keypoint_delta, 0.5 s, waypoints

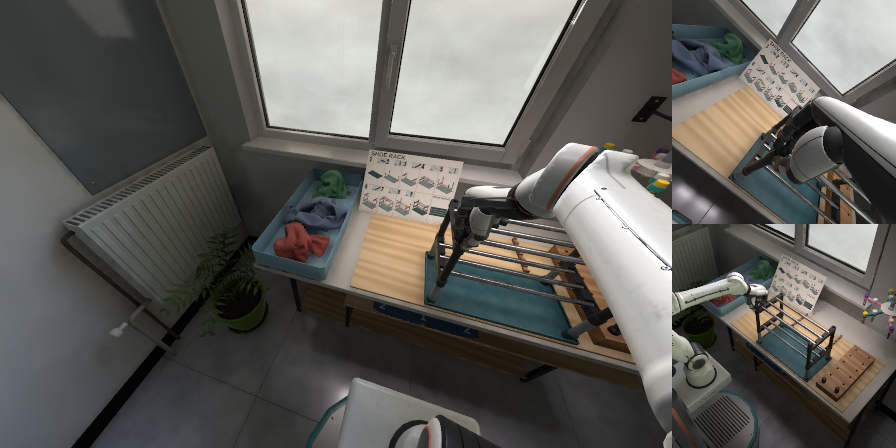R 325 410 391, 5 100 2, 16 -3 99, 11, tips 22 48 176, 33 79 177, 9 82 177, -14 61 79, -31 59 72. Base. Camera 731, 0 68 74, 100 0 0

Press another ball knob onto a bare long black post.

R501498502501499507497500486t501514496i499494498m500493497r500500500l501500501 B500500500
